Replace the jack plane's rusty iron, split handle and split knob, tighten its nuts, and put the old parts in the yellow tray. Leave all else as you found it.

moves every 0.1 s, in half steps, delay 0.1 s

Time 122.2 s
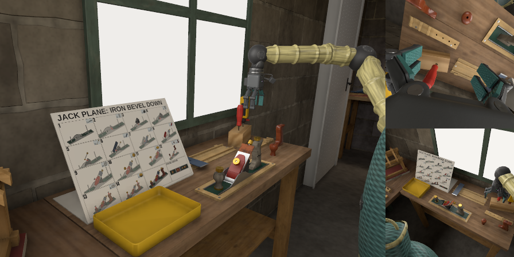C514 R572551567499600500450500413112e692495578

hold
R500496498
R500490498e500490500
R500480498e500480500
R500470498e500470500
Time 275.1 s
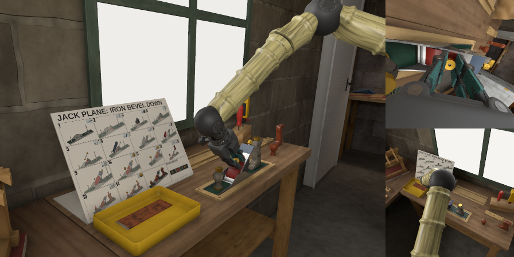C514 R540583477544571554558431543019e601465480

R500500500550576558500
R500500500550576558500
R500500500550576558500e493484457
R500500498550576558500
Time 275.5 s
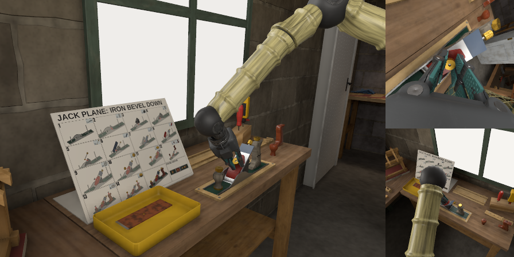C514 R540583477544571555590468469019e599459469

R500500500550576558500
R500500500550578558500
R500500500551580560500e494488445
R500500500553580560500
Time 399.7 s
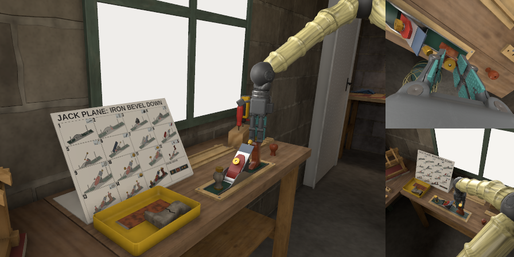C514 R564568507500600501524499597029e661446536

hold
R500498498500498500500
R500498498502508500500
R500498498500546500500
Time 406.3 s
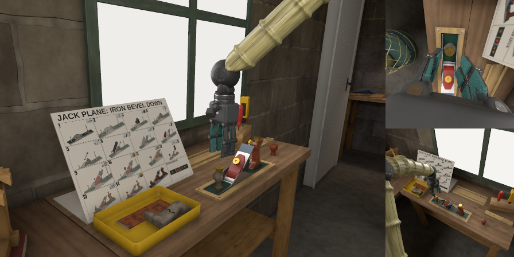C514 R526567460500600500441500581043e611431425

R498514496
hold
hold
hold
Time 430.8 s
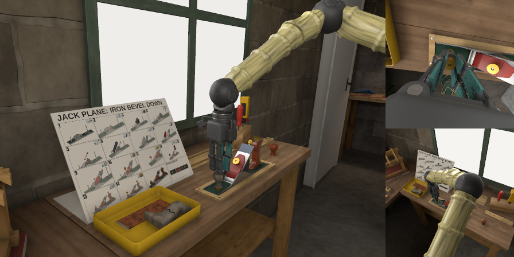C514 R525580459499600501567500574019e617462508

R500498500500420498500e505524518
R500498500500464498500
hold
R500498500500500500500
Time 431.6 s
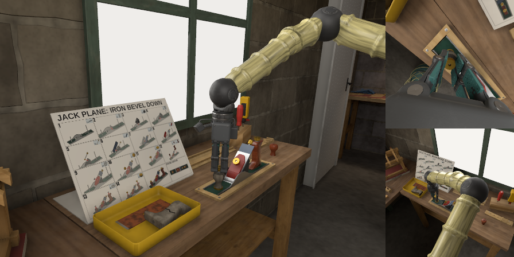C514 R525580459499600501516499599023e618467512

hold
hold
R502502498500528500500
R502500498500572500500
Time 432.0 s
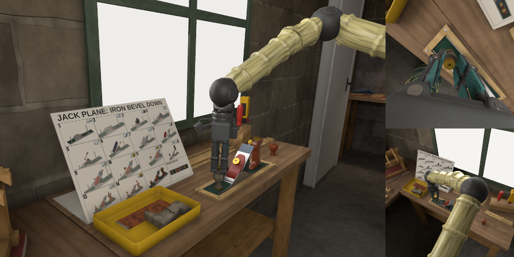C514 R525580459499600501517499599029e618467512

R500498498500598500500e494474477
R498498498500606500500
R500500500500608500500
R500500498500610502500e493466465
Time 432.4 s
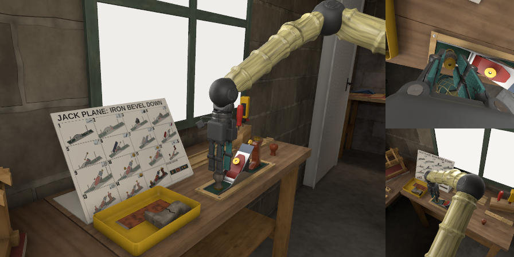C514 R525580459500600501573500568029e617461507

R500498498502612502500
R502498498502612500500
R500496498500612500500e493464457
R500500500500612500500
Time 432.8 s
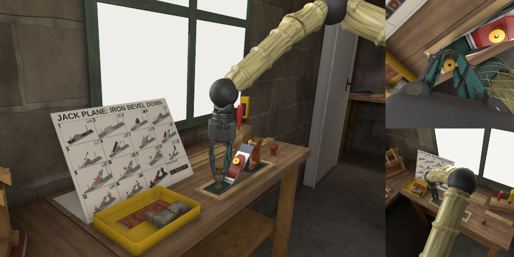C514 R525580459499600501600501491029e615453498

R500500500500612500500
R500498500500612500500e490466443
R500498498502612500500
R502500498502612500500e491470437
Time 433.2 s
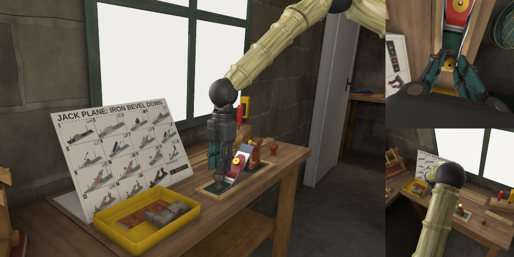C514 R525580459500600500560501420029e614446487

R500498500502612502500
R500498500500612502500
R500498498500612500500
R500500498500610500500
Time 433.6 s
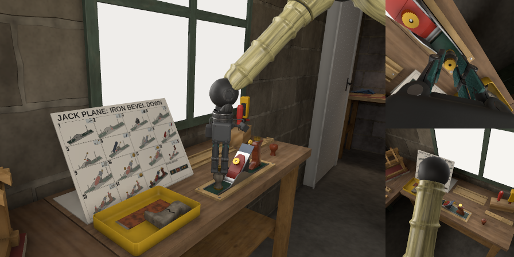C514 R525580459499600501479500402029e612439473

R500500500500610500500e489486431
R502500500500612500500
R500498500502612500500e490492427
R500498498502610500500
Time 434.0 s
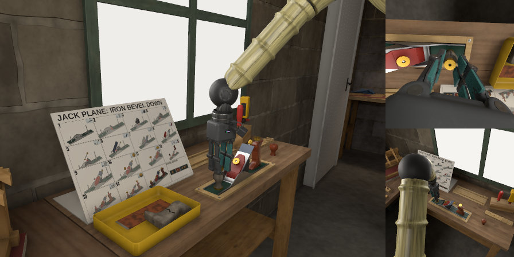C514 R525580459499600500413500451029e609436457

R500500500500612500500
R500500500500612500500
R500500500502612500500
R500498500502612500500
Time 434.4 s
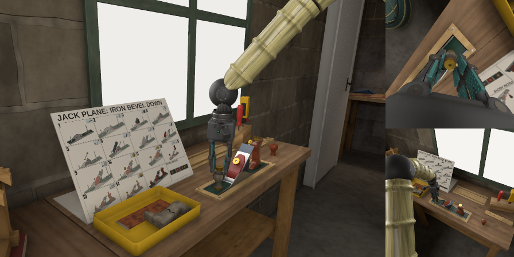C514 R525580459500600500405500532029e607436441

R500498498502590502483e494510445
R500500500500546502500
R502500502500512500500
hold
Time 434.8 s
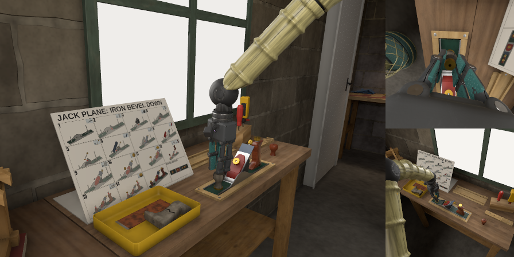C514 R525580458499600501443499582020e606438430

R500500500500476500500
R500500500500432500500
R502500500500400498490
R502500500500390498500
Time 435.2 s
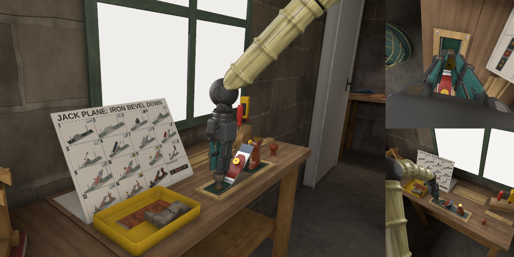C514 R525580458499600501426499567019e607437433

R500500500498388500500
R500500500498386498500
R500500500498386498500
R500500500498388498500e511506585
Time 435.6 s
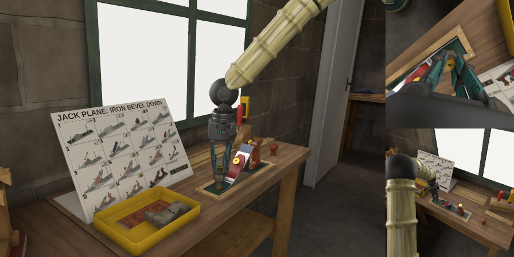C514 R525580458499600502401499489019e608435448

R500500500498388498500
R500500500498388498500
R500500500498390498500
R500500500500390498500e510522579
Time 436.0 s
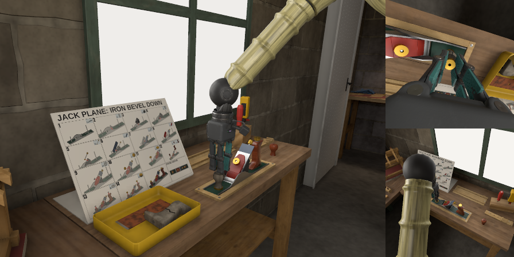C514 R525580459499600501443501418019e610437465

R500500500500388498500
R500500500498388498500
R500500500498388498500
R500500500498388500500
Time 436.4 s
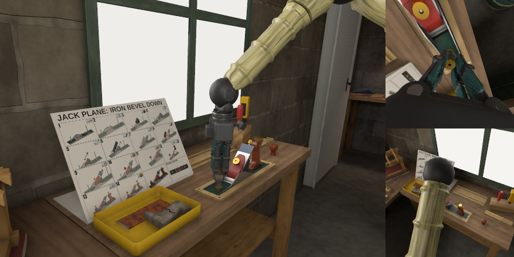C514 R525580459499600501522501403019e612442481

R500500500498388500500e511538565
R500500500500388498500
R500500500498388498500e509542559
R500500498498388498500
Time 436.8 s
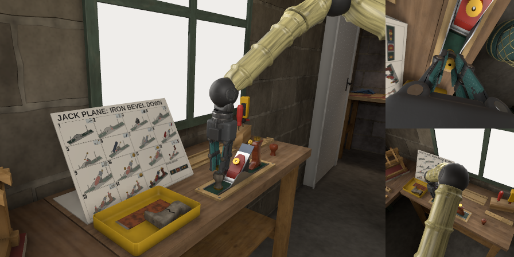C514 R525579459499600502592501462019e615452497

R500502498500388500500
R500500498500388500500e509538543
R500500498500388500500
R500500500498390498500
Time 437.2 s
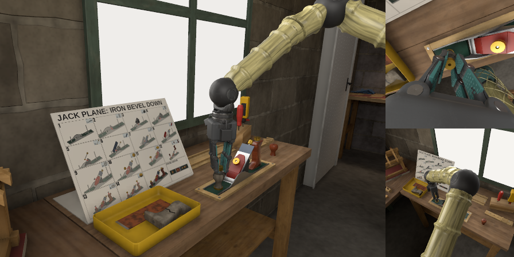C514 R525579458499600501594500534019e616458504

R502500500500394498500e507534533
R500500498500394500500
R500500500500406500500
R500500500500446500500
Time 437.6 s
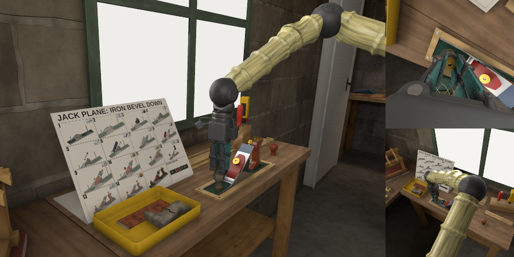C514 R525580459499600501540499592019e618465511

hold
hold
R500494500
R500490500
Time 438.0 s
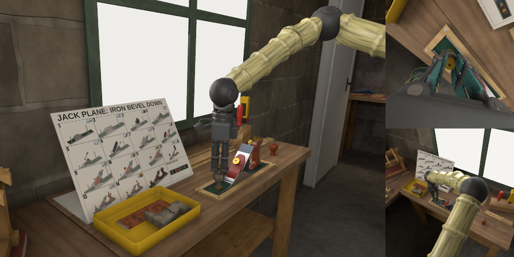C514 R525580459499600501517499599019e618466512

hold
hold
hold
R500488498
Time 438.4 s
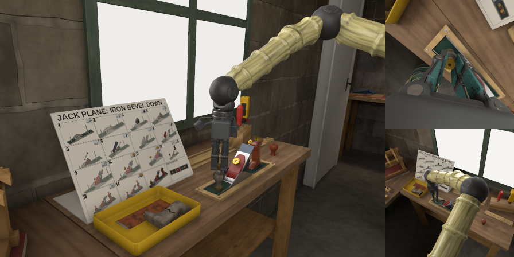C514 R525578459499600501517499599019e618466512

R502478500
R500470506500504500500e511492509
R499470516500508500500
R495484538498514500500
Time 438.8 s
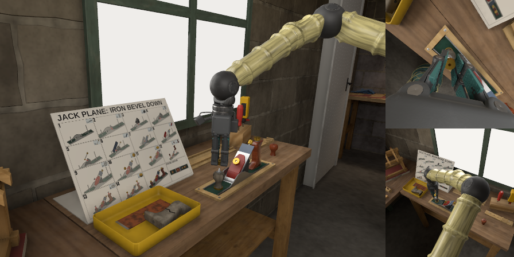C514 R525574460499600501519499598019e619464513

R491504558498518498500
R488528581500522498500
R485546595500526500500e510536529
R487552591500526502500e508540529
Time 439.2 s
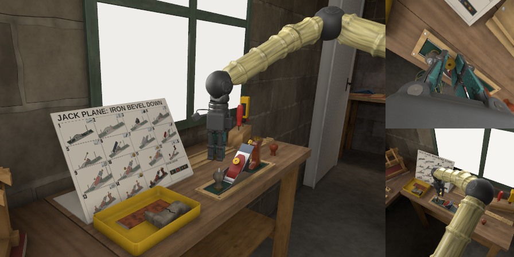C514 R522578477500600500536500593019e623468518

R490552577500522500500e504536520
R492542552500516500500e499528512
R496536528502512500500e496524506
R499534512502508502500e496516502
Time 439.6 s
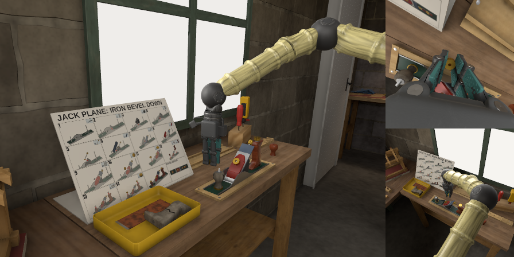C514 R520587489501600499547500588019e623474521

R502538506
R500534502
R498526500
R500518498
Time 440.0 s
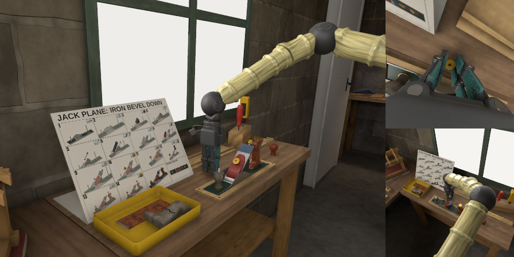C514 R520595490500600500549500587019e621478521

R502514498
hold
hold
hold
R500506500500500500515
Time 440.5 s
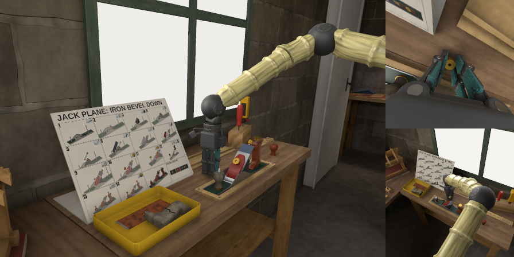C514 R520597490500600500549500587019e621479521

hold
hold
R500502500
hold
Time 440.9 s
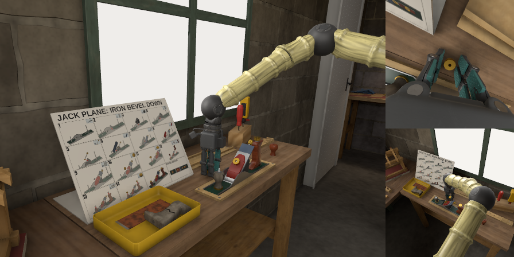C514 R520597490499600500549500587034e620479521

hold
R500490500
R500478500500500500490
R500464498502502500489
R502456494504504502500
R501458492508504507500e512466499
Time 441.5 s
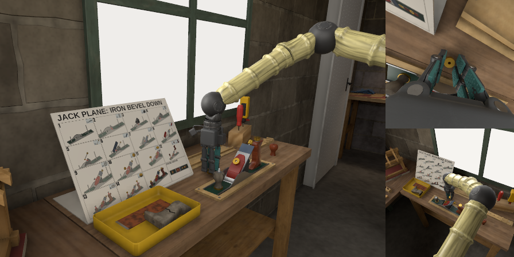C514 R520593491499600501550500587023e621477521

R501466488511506511500e509462493
R504464478519512518500e506440476
R507458466526518524500e501418456
R512452453532520531500e495402433
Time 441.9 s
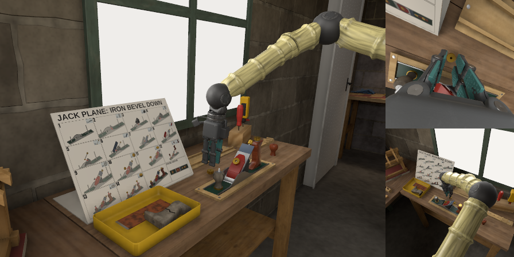C514 R521585488491599509555497583023e623467519

R514452443533520535500e487396411
R517456439533520537500e480404394
R517462439533518539500e478432400
R517468435535516541500e470456399
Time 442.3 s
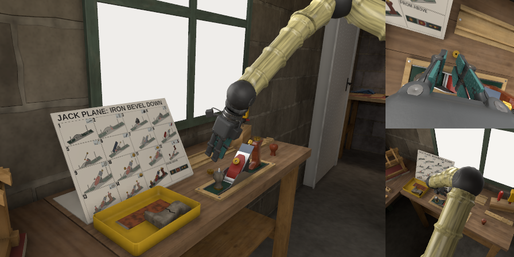C514 R524575477470589534568495573023e621446501

R519472431539514543500e459468386
R520474429541510545500e448482370
R518482429545504544500e443500359
R517490437543502537500e443520359
